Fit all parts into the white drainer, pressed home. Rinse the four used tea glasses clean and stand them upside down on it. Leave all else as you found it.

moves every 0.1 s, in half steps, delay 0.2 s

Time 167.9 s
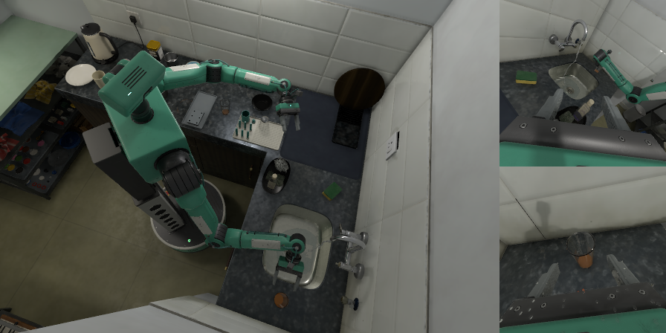C565 R553820250478558421403499526086e474806304 L562765424517535408409469472069e463746499

hold
hold
hold
hold
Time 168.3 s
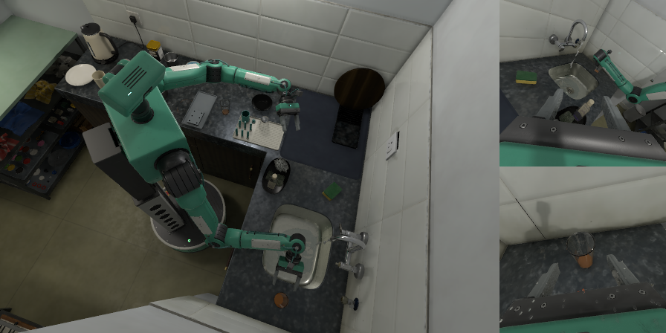C565 R553820250478558421403499526086e474806304 L562765424517535408409469472069e463746499

hold
hold
hold
hold
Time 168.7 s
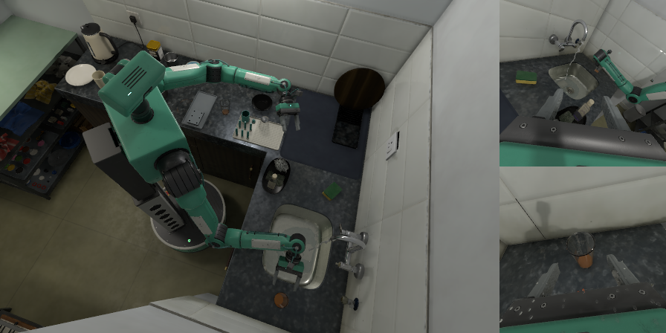C565 R553820250478558421403499526086e474806304 L562765424517535408409469472069e463746499

hold
hold
hold
hold
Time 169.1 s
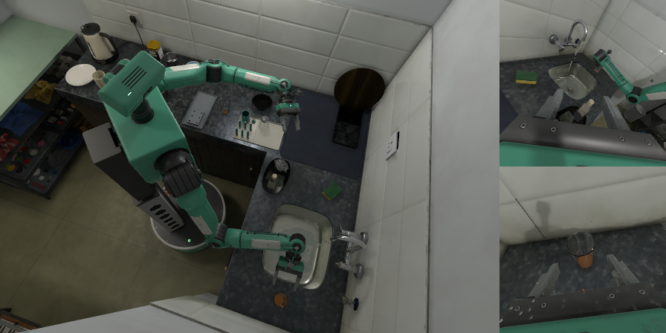C565 R553820250478558421403499526086e474806304 L562765424517535408409469472069e463746499

hold
hold
hold
hold
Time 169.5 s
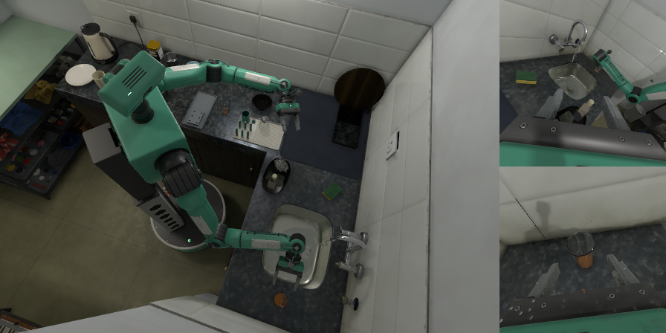C565 R553820250478558421403499526086e474806304 L562765424517535408409469472069e463746499

hold
hold
hold
hold
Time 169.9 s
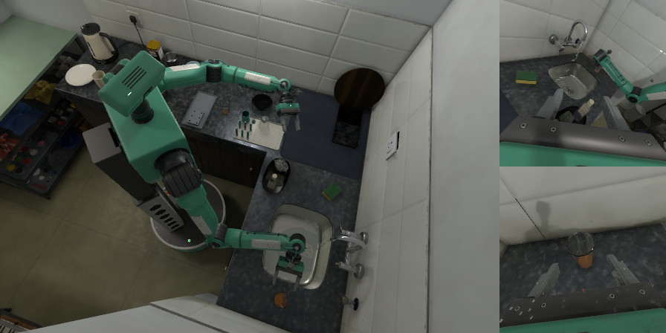C565 R553820250478558421403499526086e474806304 L562765424517535408409469472069e463746499

hold
R492514485500500500495
R488530468
R485536459
